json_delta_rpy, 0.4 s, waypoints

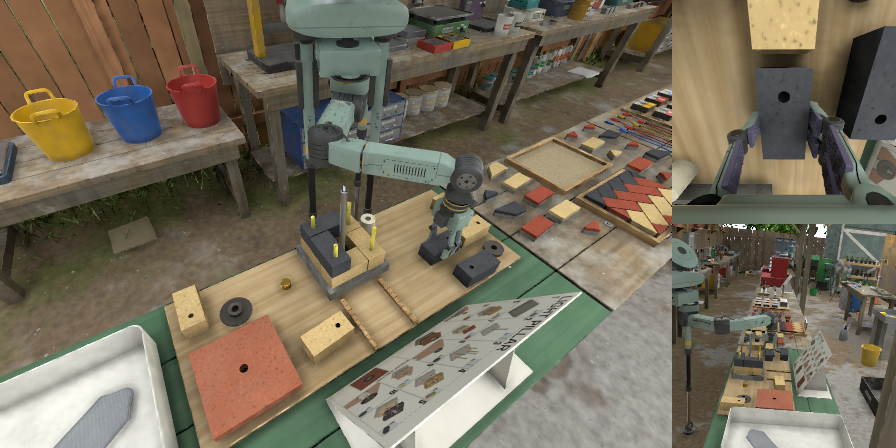R 753 193 52, 0 0 -100, 91 41 0, 54. Base. Camera 1303 -182 715, -70 9 -70, 12 99 1

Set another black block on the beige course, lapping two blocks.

{"arm": {"position": {"x": 6.6, "y": -12.4, "z": 64.8}, "grip": 0.37}, "base": {"forward": 0.1, "left": -0.1, "turn_left": 0.0}}
